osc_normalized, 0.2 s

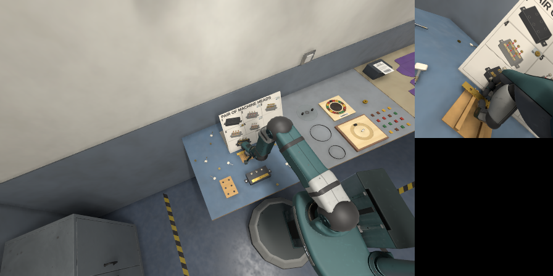R 250 -486 6, 8 -8 -99, 27 -96 9, 3, tips 18 33 106, 19 59 108, 6 43 68. Base. Camera 409 46 1205, 6 -50 -87, -98 12 -13

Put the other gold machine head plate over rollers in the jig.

[0.000, -0.001, 0.084, 0.000, 0.000, 0.000, 0.99, 0.000, 0.000, 0.000, 0.000, 0.000, 0.000, 0.000, 0.000, -0.007, 0.000, 0.000, 0.000]
